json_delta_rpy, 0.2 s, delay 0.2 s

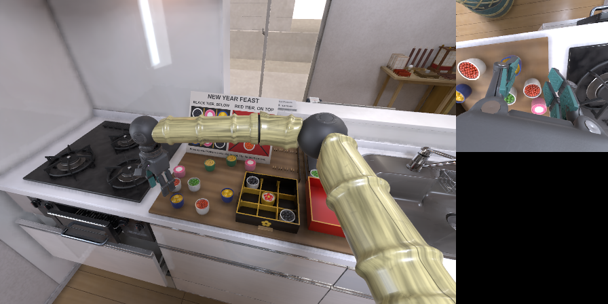R 610 312 103, 1 0 -100, 49 87 0, 58. Base. Camera 136 11 649, 78 10 -61, 13 -99 0

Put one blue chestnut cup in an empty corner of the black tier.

{"arm": {"position": {"x": -1.9, "y": -3.8, "z": 1.9}, "rotation": {"roll": 0.0, "pitch": 0.0, "yaw": -8.4}}}
